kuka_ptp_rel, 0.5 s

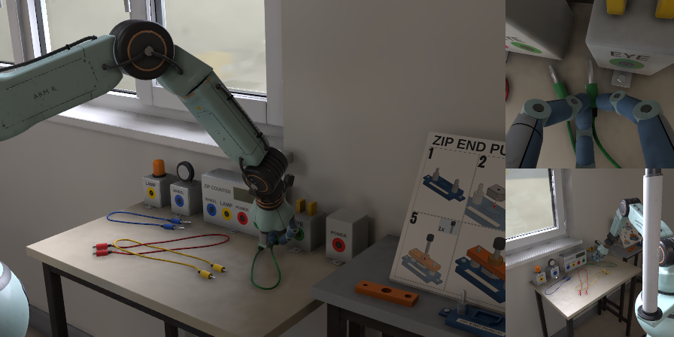R joints 21 58 80 65 33 29, 636 -136 38, 45 32 -84, -16 -89 -43, 5, tips 0 -8 145, 10 11 145, -9 -3 142. Torso joints 286. Base. Camera -389 -1087 653, 68 67 -30, 70 -72 -3

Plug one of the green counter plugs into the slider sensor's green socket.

PTP_REL {A1 0.63, A2 -6.76, A3 13.14, A4 23.87, A5 -6.36, A6 -18.54}
GRIP(17.0)
